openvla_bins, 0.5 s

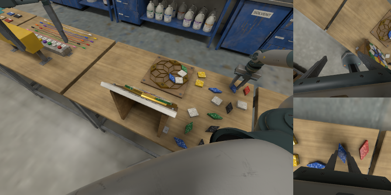R 614 -77 887, 0 54 84, 88 39 -25, 36. L -359 -193 441, 0 54 84, 94 -29 19, 128. Base. Head -20 57. Camera 735, 0 -54 -84

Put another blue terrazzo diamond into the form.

77 95 112 129 154 168 52 128 128 128 128 128 128 255 128 128 128 128 128
